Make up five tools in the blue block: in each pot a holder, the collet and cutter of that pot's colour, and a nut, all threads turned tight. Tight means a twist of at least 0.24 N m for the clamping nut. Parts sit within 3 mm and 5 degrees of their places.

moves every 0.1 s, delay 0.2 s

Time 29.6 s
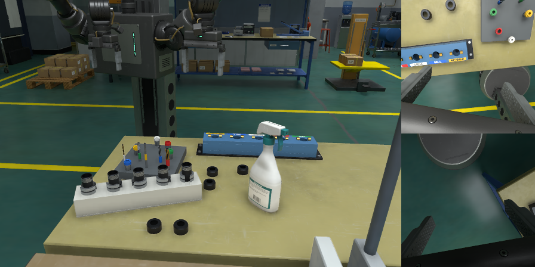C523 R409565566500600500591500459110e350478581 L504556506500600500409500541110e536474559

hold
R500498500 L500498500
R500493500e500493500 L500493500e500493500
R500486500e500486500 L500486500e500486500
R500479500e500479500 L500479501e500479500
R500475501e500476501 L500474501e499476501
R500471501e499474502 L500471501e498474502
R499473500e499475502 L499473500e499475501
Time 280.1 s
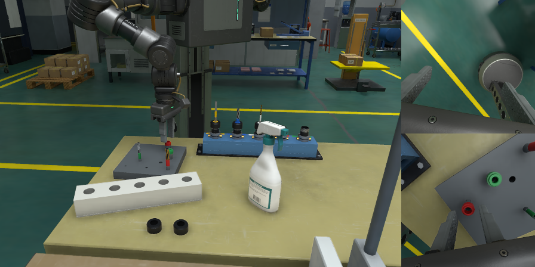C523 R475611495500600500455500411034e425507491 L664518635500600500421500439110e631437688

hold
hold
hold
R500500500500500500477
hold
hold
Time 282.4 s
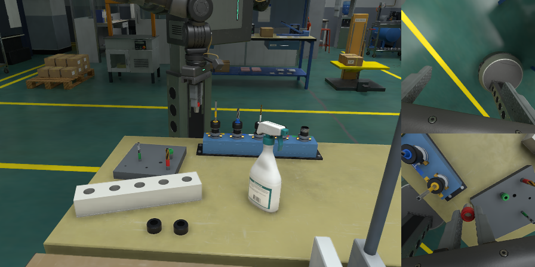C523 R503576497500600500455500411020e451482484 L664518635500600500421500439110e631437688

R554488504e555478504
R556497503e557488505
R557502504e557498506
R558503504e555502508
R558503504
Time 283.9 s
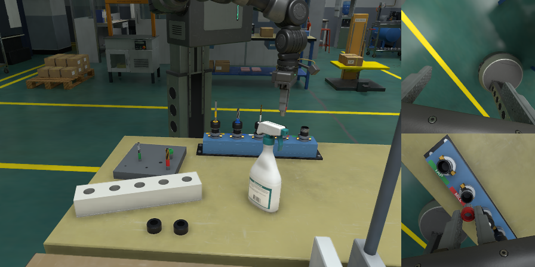C523 R572587502500600500455500411020e518491498 L664518635500600500421500439110e631437688

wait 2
R499500500
hold
R499500500
R499500500
hold
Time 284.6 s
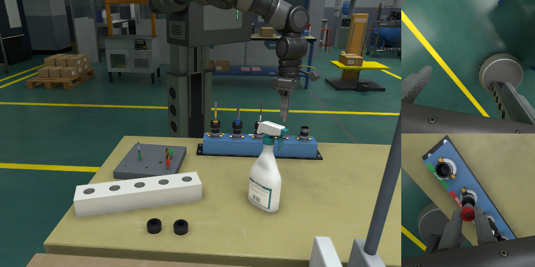C523 R572590502500600500455500411020e518492498 L664518635500600500421500439110e631437688

hold
R499503500
R499507500
R499513499
R500517499
R500518500
R500516500
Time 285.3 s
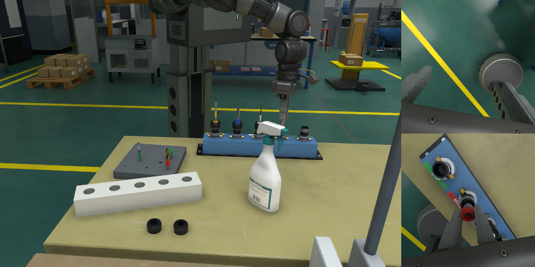C523 R572593502500600500455500411020e518494498 L664518635500600500421500439110e631437688

R500510500500500500500
R499507500
hold
hold
hold
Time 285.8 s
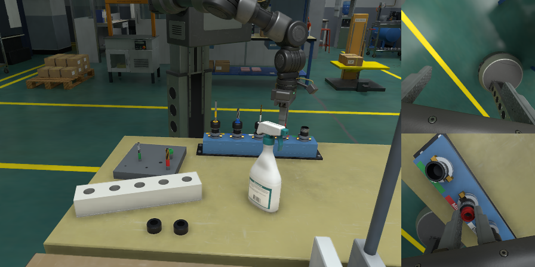C523 R572600502500600500455500411020e519499498 L664518635500600500421500439110e631437688

R500500500500500500514
hold
hold
hold
R500500500
hold
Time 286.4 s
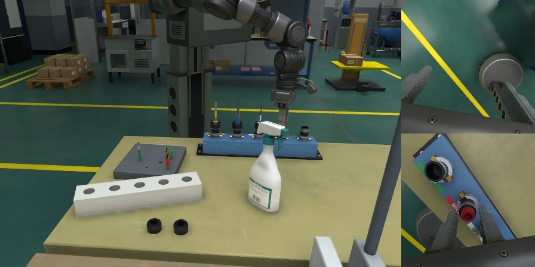C523 R572600502500600500455500411034e519499498 L664518635500600500421500439110e631437688

R500495500
R500486500
R498474499
R495465498
R488460495500500500494
R479457492
R467463487
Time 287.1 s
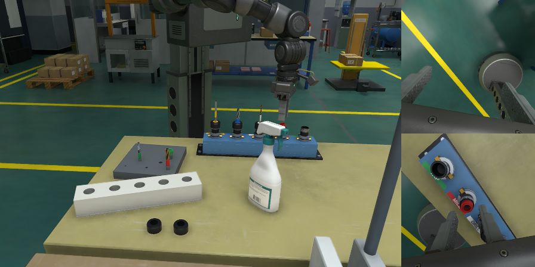C523 R571591501500600500455500411034e517493497 L664519635500600500421500439110e631437688

R457475482
R450488479
R447498477
R448505478
R448509478e452502488
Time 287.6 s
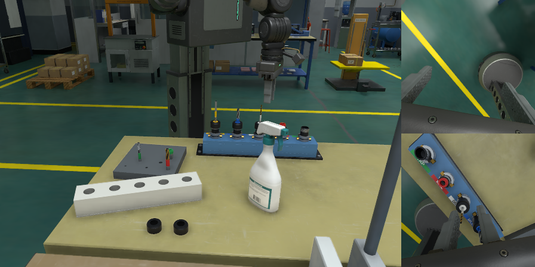C523 R552575493501600500455500411028e493481488 L664518635500600500421500439110e631437688

R449512479e454503491
R448513479
R449513479
R448513479
R449513479
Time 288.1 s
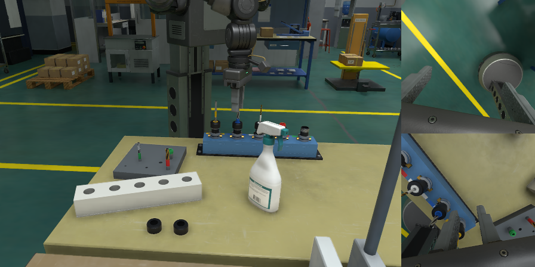C523 R529580483501600500455500411028e473483483 L664518635500600500421500439110e632437688

R449513479
R449513479
R449513479e458514506
R450513479e459514508
R454512480
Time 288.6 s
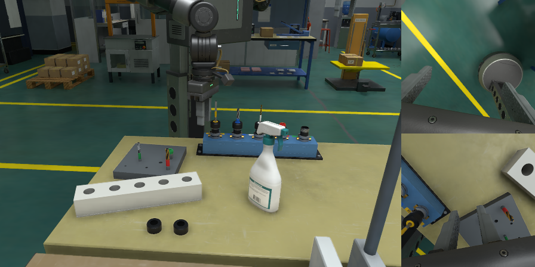C523 R500587472501600500455500411028e445490484 L664518635500600500421500439110e632437688

R461513483
R470513487e479513506
R479514491e487514504
R489512495
R496508498
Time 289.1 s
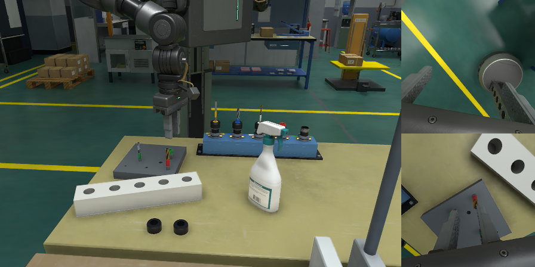C523 R481593463501600500455501411028e433494487 L664518635500600500421500439110e631437688

hold
hold
hold
hold
hold
R501500500
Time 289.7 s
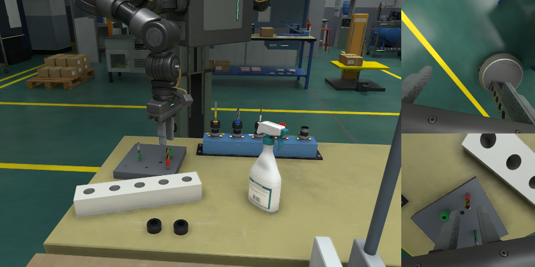C523 R478596462500600500455500411028e431497488 L664518635500600500421500439110e631437688

hold
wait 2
R500505501
R500511501500500501500
R500522500
R500531500
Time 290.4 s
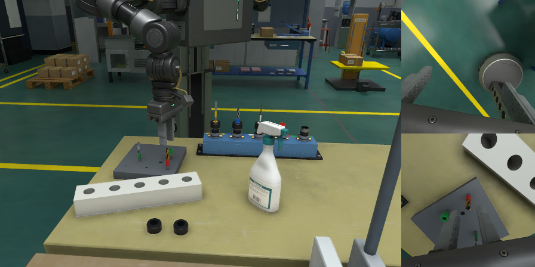C523 R478598462500600500455500411028e432498487 L664518635500600500421500439110e631437688

R500534500
R500531500
R500522500
R500514500
hold
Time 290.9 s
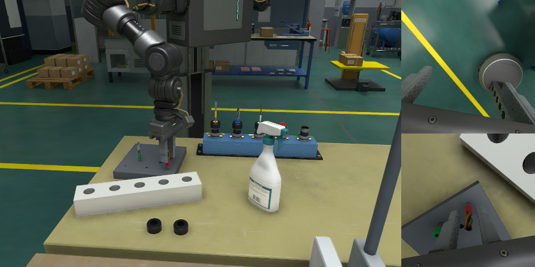C523 R478613462499600500455500411028e437506486 L664518635500600500421500439110e631437688

R500501500
hold
R500500500500500500472
hold
hold
hold
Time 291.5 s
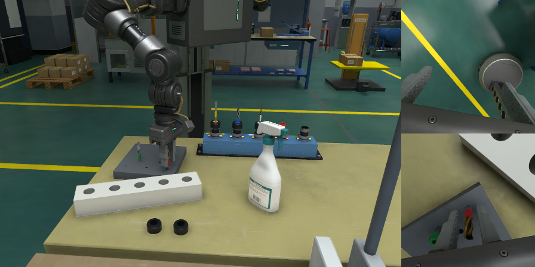C523 R479615462499600500455500411027e437507486 L664518635500600500421500439110e631437688

hold
hold
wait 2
R500490500
R500480500
R500468500
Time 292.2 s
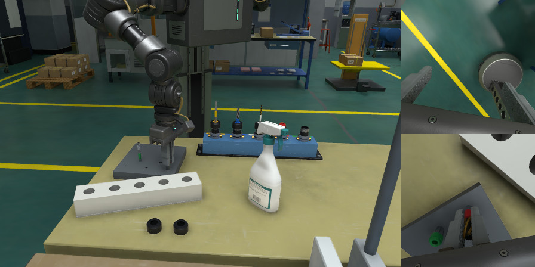C523 R479614462499600500455500411011e437506486 L664518635500600500421500439110e631437688

R502461502
R512459505
R525462510e509480497
R538471516e522482493
R547479519
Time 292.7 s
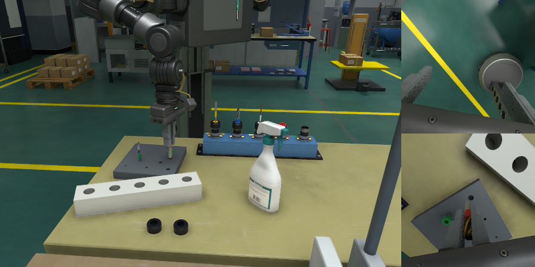C523 R483596464500600500455500411011e435497487 L664518635500600500421500439110e631437688

R551484521
R552485521
R551486522
R551486522
R551486522e546490498
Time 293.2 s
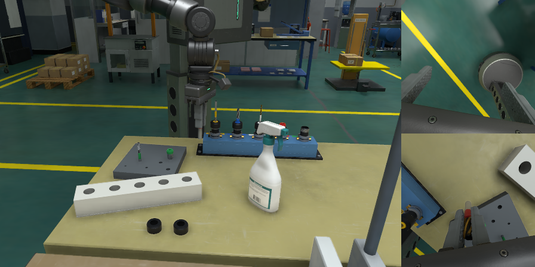C523 R508587474499600500455499411011e454492482 L664518635500600500421500439110e632436688

R551485522e546489500
R551485521e547488503
R551485521e550483507
R551486521e550482510
R551486522e551486513
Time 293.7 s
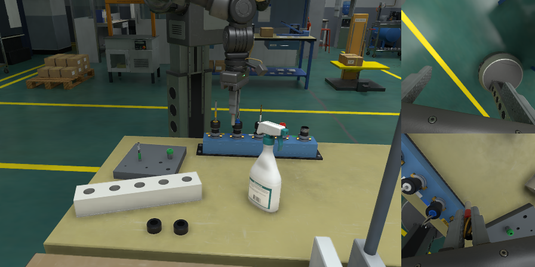C523 R534580485499600500455500411011e478487483 L664519635500600500421500439110e632437688

R552489522500500499500
R552491522
R549494520
R545496519
R538500516
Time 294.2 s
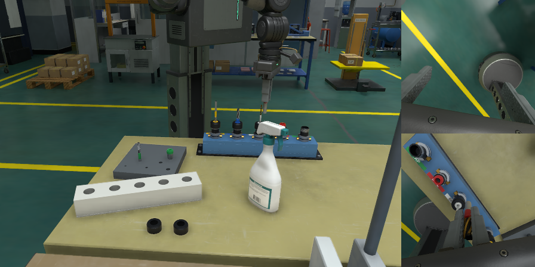C523 R559574496500600500455500411011e503483491 L664518635500600500421500439110e631437688

R529504513
R517507507
R508507503
R502505500
hold
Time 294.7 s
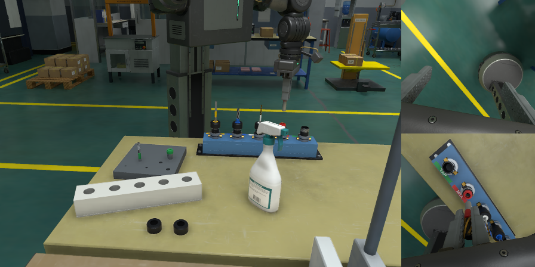C523 R572576502500600500455500411011e515485497 L664519635500600500421500439110e631437688

hold
hold
R499503500
R498508500
R498516500
R499520500
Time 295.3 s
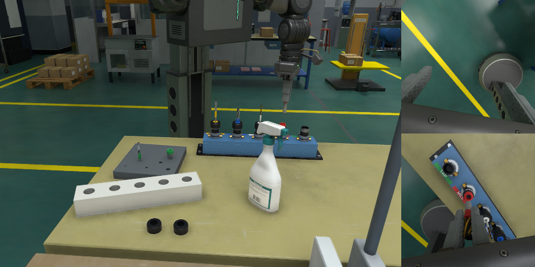C523 R572578502500600500455500411011e516487497 L664518635500600500421500439110e632437688

R500520500
R500516500
R499514501
R500514501
R500516500
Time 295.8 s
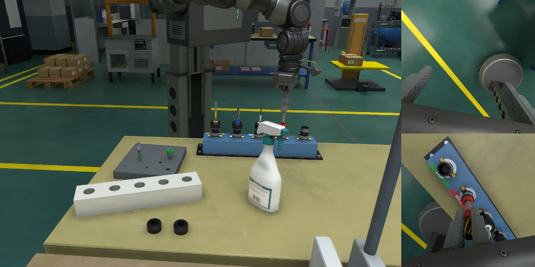C523 R572587502500600500455500411011e517493497 L664519635500600500421500439110e632437688

R500518500
R500514500
R499509500
R499504500
hold
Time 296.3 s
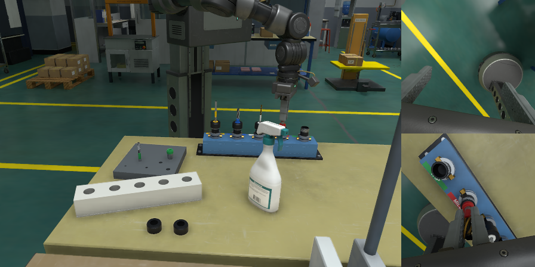C523 R572595502500600500455500411011e518498497 L664519635500600500421500439110e632437688

hold
hold
R500501500500500501517
hold
hold
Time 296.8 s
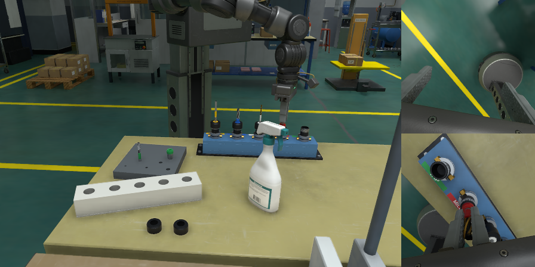C523 R572595502500600500455500411011e518498497 L664518635500600500421500439110e632437688

hold
R499498500
R499489500
R500478500
R501464500e497473500
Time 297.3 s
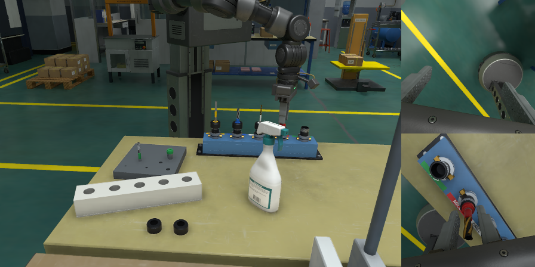C523 R572594502499600500455500411028e518498497 L664518635500600500421500439110e632437688

R497458500e493467499
R485459496e480469492
R470468493500500500507
R455483489
R448496488501500500500
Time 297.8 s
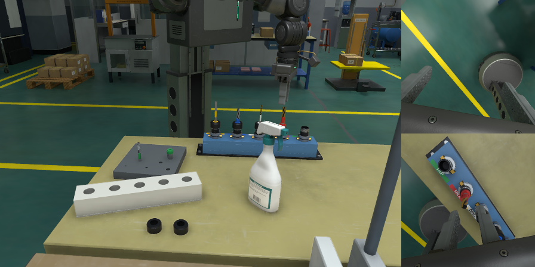C523 R569577501500600499455499411028e514486496 L664519635500600500421500439110e631437688

R445503487
R446505487
R446509488
R447512488e450505489
R447516488e452507492
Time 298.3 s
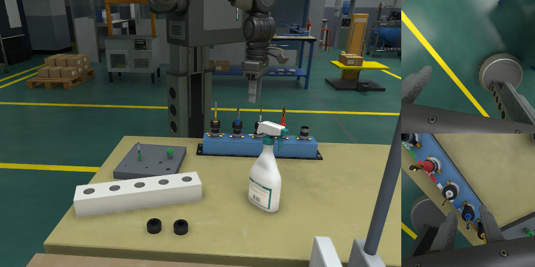C523 R540576494500600500455500411035e485484485 L664518635500600500421500439110e632437688

R448519488
R449521489
R450522489
R450522488
R450522488
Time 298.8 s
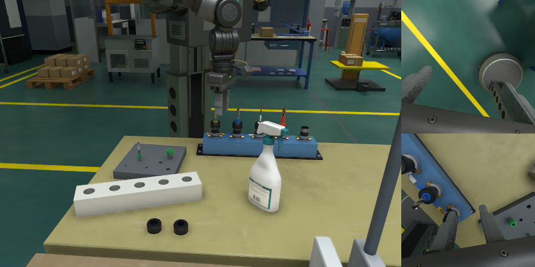C523 R514586488500600500455500411035e460490482 L664518635500600500421500439110e632437688

R450522489
R450523489e456512509
R453522489e461509510
R458520490e463513511
R466519492e470517510
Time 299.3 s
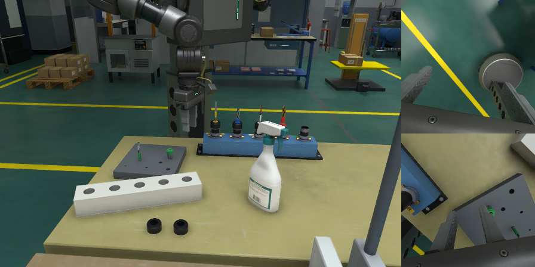C523 R489597482500600500455500411035e438496486 L664518635500600500421500439110e632437688

R476519495
R486515496
R494511498
hold
hold
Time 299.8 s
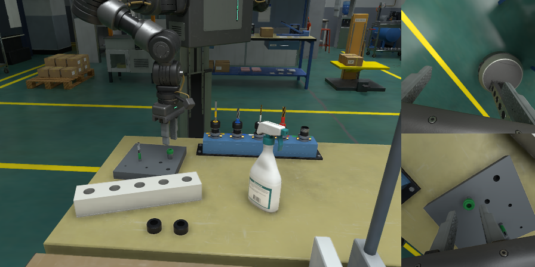C523 R478605480500600500455500411035e429502489 L664518635500600500421500439110e631437688

R500500500
hold
hold
hold
R501503500
R501508500
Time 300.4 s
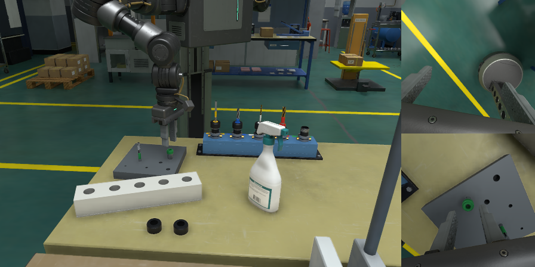C523 R478606480500600500455500411035e429502489 L664518635500600500421500439110e631437688

R500515500
R499519500
R500516500
R500511500
hold
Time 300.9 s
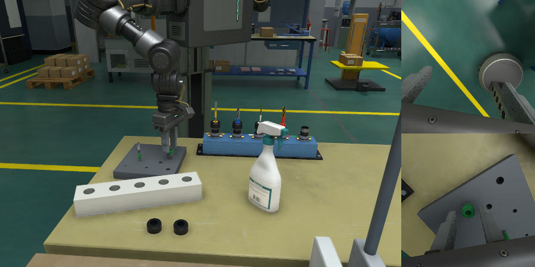C523 R478613480500600500455500411035e431506488 L664518635500600500421500439110e631437688

hold
R500500500
R500500500500500500476
hold
hold
hold
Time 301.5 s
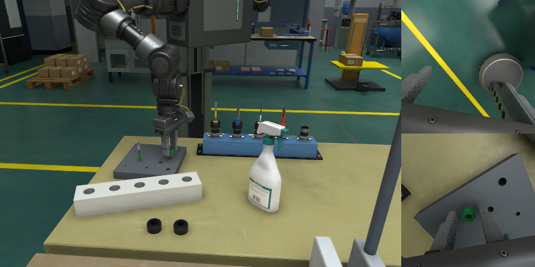C523 R478614480500600500455500411029e431507488 L664518635500600500421500439110e631437688

hold
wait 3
R500496500
R501490500
R505481501
R512475503
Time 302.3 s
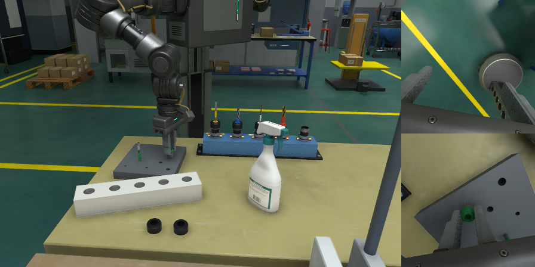C523 R479612480500600500455500411020e431506488 L664518635500600500421500439110e631437688

R527471505
R542470508500500500500
R551472509
R555474509e549484488
R554476510
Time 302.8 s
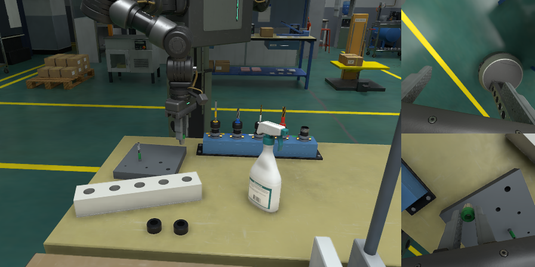C523 R491600482500600500455500411020e436501486 L664518635500600500421500439110e631437688

R555476510
R554477510
R555476510
R554476510
R554476511e554478507
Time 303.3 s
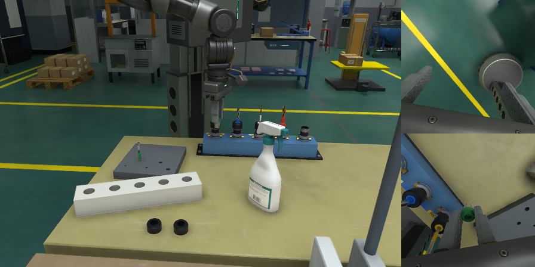C523 R518588487500600500455500411020e461494482 L664518635500600500421500439110e631437688

R555476510e555473511
R555477510e553476514
R556480510
R557482510
R557486510
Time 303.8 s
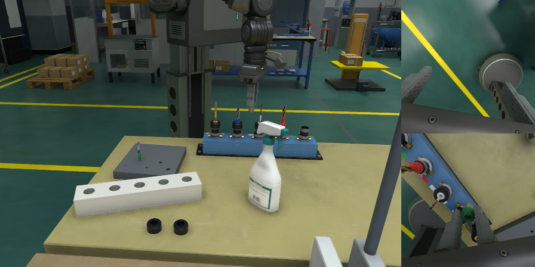C523 R549575493500600500455500411020e493483487 L664519635500600500421500439110e631437688

R558491510
R558500511
R556510511
R548524509
R538533506
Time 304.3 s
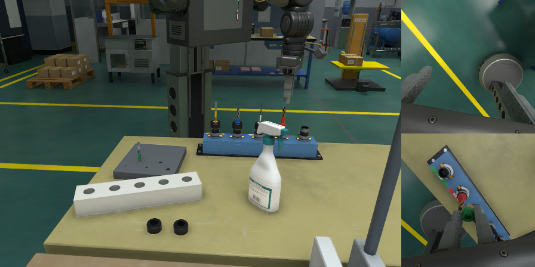C523 R578573498499600501455500411020e520484501 L664518635500600500421500439110e631437688

R526536504
R517531502
R509524501
R504515500
R501507499
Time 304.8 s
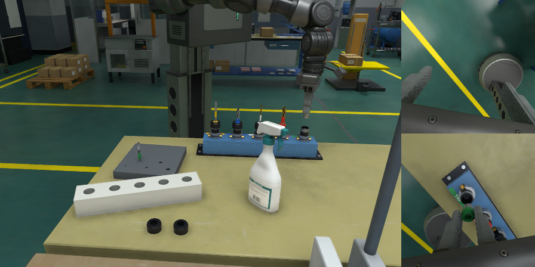C523 R591588500500600500455500411020e535497512 L664518635500600500421500439110e631437688

hold
hold
R499499500
hold
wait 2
R499503500
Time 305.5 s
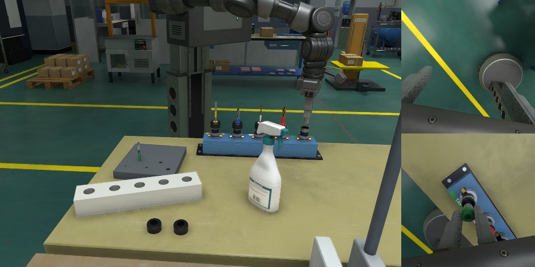C523 R591590500500600500455500411020e535498512 L664518635500600500421500439110e631437688

R499507500
R499513500
R499516500
R499517501
R500515500
R500510500
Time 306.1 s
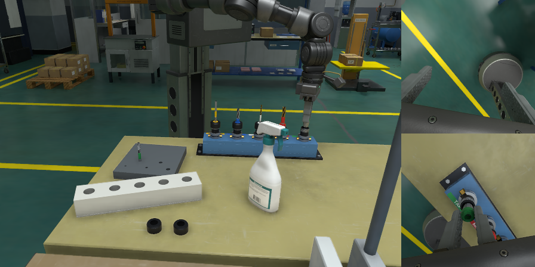C523 R591596500500600500455500411020e536503513 L664518635500600500421500439110e631437688

R500507500
hold
hold
hold
R500500500500500500514
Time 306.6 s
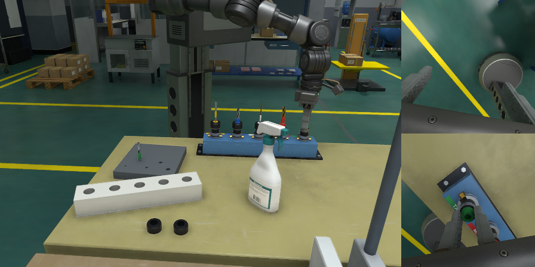C523 R591600500500600500455500411020e536505514 L664518635500600500421500439110e631437688

hold
hold
hold
R499495500
R499485500
R498474499
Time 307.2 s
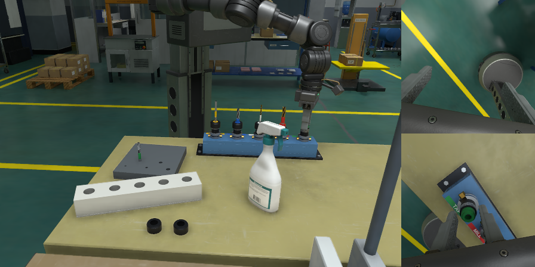C523 R591600500500600500455500411034e536505514 L664518635500600500421500439110e631437688

R495465499
R487460498500500500490
R476458496
R463463493
R452476491e452474467
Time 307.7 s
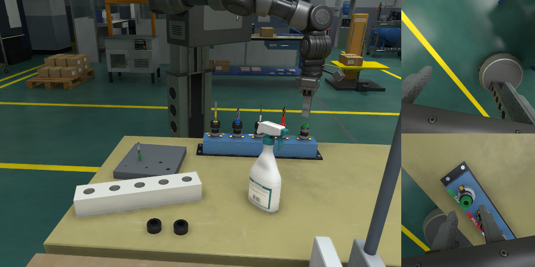C523 R588584500500600500455500411025e529492506 L664519635500600500421500439110e631437688

R445488490e449478469
R442495490e448485472
R443498490e448492475
R443500490e447495478
R443503490
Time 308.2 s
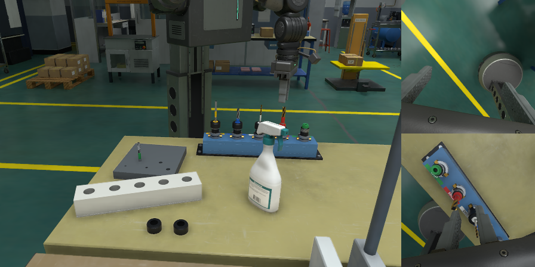C523 R566575496500600500455500411024e509483494 L664518635500600500421500439110e632437688

R443505490
R443507490
R444509490
R444511490
R444512490
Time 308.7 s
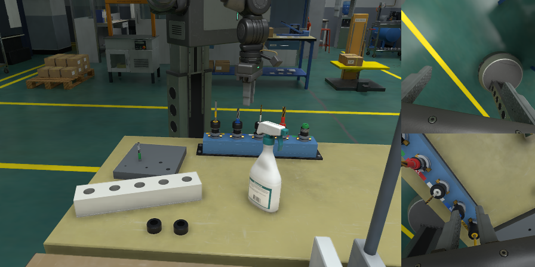C523 R534577490500600500455500411024e477483484 L664518635500600500421500439110e632437688

R444512490
R445511490
R444511490
R445511490
R445511490
